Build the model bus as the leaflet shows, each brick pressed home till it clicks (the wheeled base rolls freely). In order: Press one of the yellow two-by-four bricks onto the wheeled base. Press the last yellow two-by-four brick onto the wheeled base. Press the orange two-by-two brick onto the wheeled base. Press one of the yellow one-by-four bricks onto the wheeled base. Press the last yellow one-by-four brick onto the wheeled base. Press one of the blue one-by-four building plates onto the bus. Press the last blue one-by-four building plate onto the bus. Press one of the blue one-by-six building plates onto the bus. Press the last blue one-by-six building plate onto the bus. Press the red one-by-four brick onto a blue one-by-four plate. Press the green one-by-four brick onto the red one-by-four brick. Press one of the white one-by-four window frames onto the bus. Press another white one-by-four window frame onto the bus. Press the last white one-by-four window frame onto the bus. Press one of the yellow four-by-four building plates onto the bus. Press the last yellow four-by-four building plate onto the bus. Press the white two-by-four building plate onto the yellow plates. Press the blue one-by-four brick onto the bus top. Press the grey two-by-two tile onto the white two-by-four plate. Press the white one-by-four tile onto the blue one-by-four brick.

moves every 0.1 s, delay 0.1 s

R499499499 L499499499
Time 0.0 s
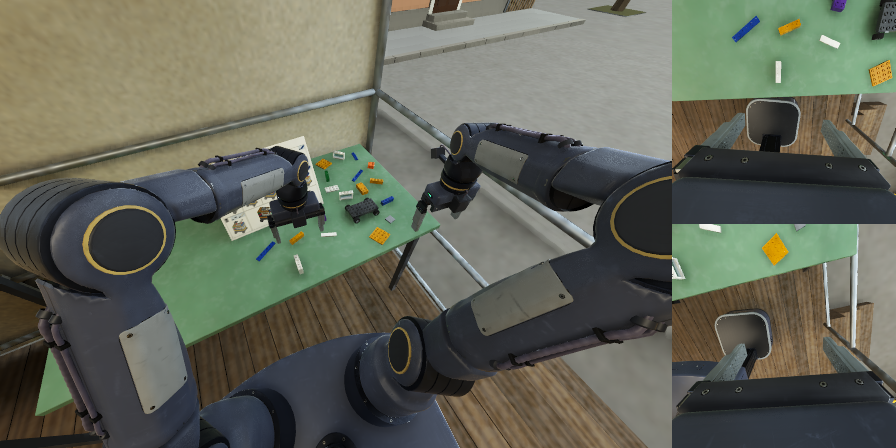C552 R564623347500600500594500533110e566535274 L475636346500600500594500534110e445545281

L498492502501500500500
L496481507502499500500
L489472520505499501500
L482468535508498501500
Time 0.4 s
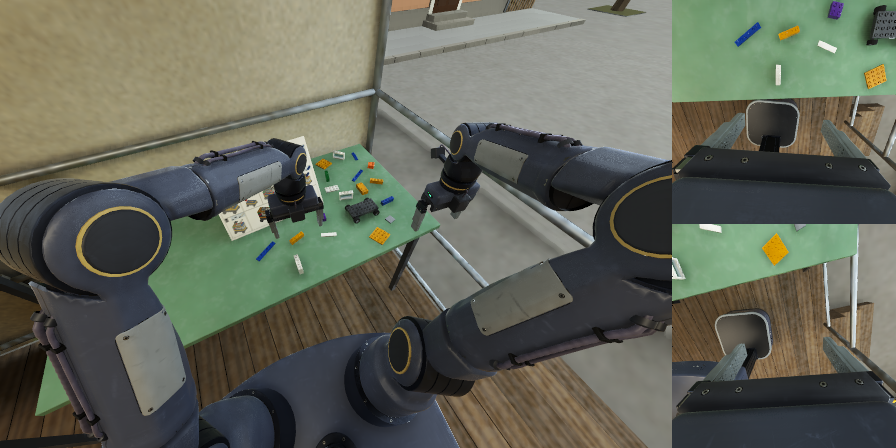C552 R564623347500600500594500533110e566535274 L474631349500600502594500535110e445544281

L475470548510497502500
L472475555512496502500
L472481556512497502500
R500499498 L471483558513497503500
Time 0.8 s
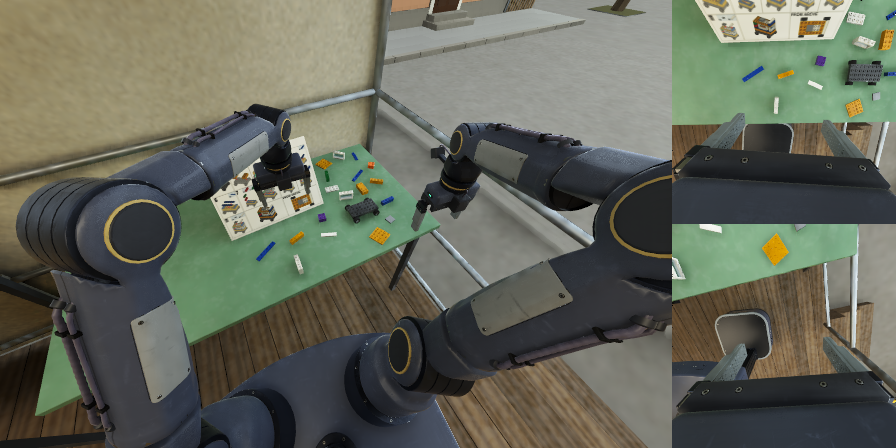C552 R564623347500600500594500533110e566535274 L464619370497599517592496538110e444547285

L471488558513496503500
L470490560514496503500
L471495555513497503500
L475500550512497503500
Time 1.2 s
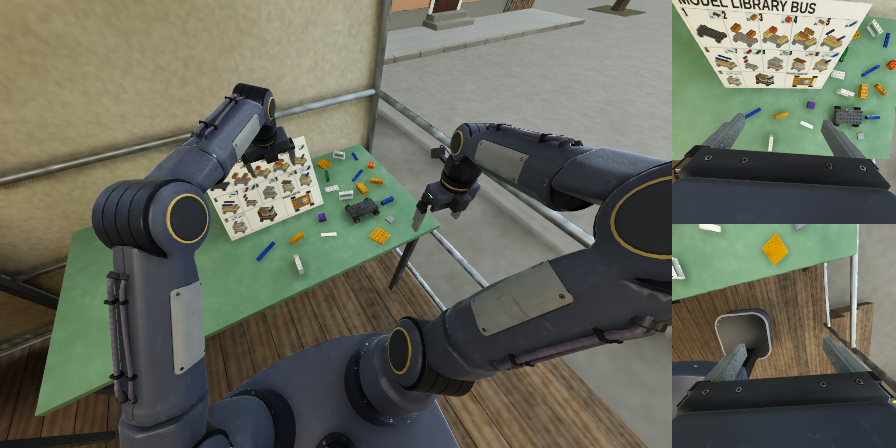C552 R564623346500600500594500533110e566535273 L451614395492594534590493542110e444557296

L481506538509498502500
L489511522506499501500
L494510510
hold
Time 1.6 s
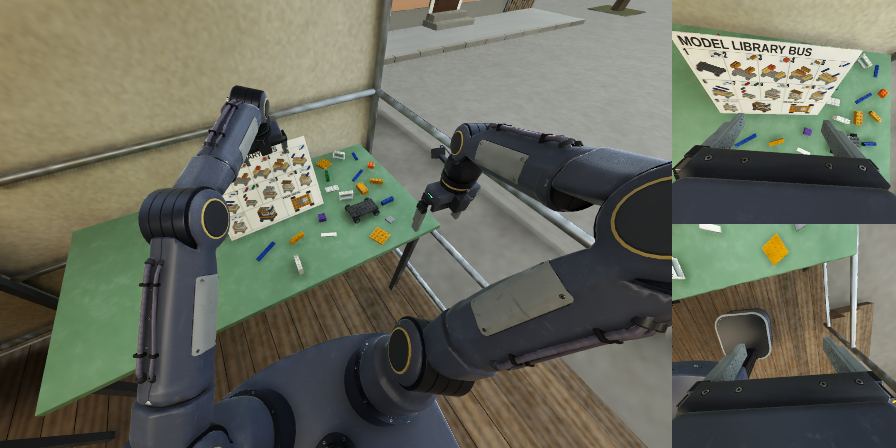C552 R564623346500600500594500533110e566535273 L445618409488590543590491544110e444569305

hold
hold
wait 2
L499499498
L499499497
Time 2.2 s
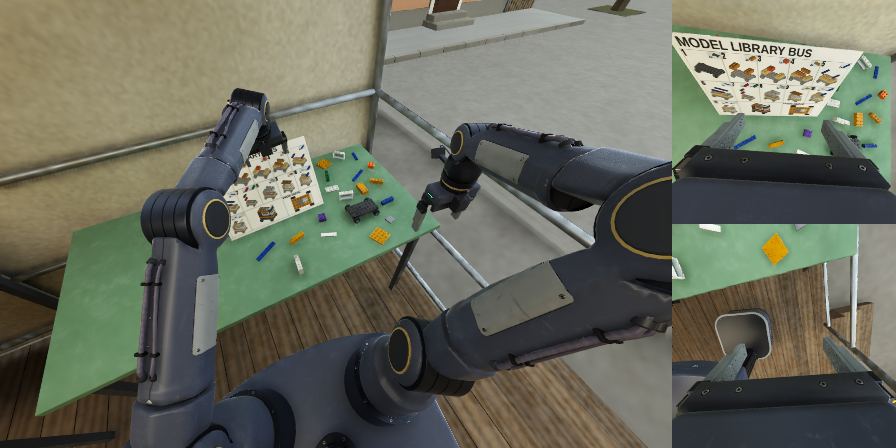C552 R564623346500600500594500533110e566535273 L445618410488589543590491543110e444570306

hold
hold
R498499497 L499499497
R491497490 L495494488499503500500
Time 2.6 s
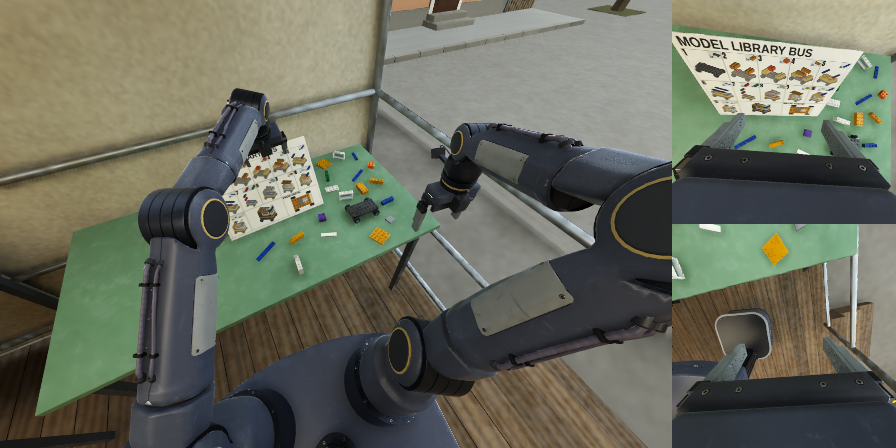C552 R564623346500600500594500533110e566535273 L444618409488589543590491543110e444570305

R482497481 L489490476497507499500
R475506473 L481492459493512498500
R473518471 L475499445490516498500
R480523479 L472504439489519499500
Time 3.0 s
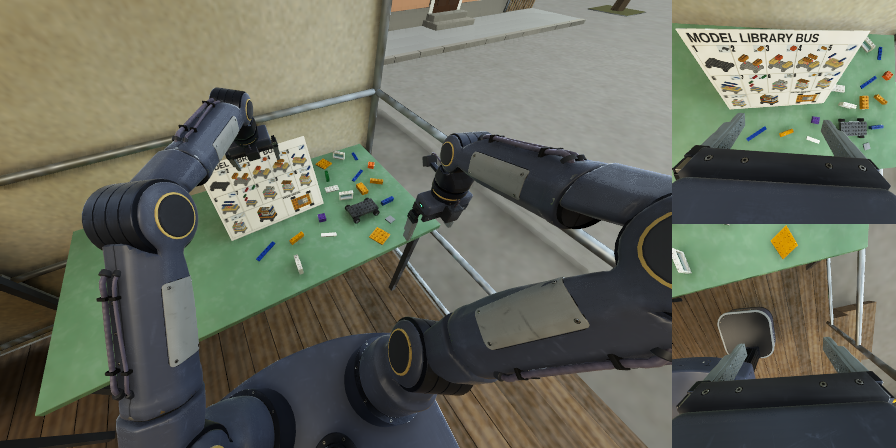C552 R556625338500600500594500533110e566535268 L439616397495592538594492532110e438560298

R490520489 L472508438489519500500
R496512496 L472512438488519501500
L472514438488519501500
L472516439489518502500
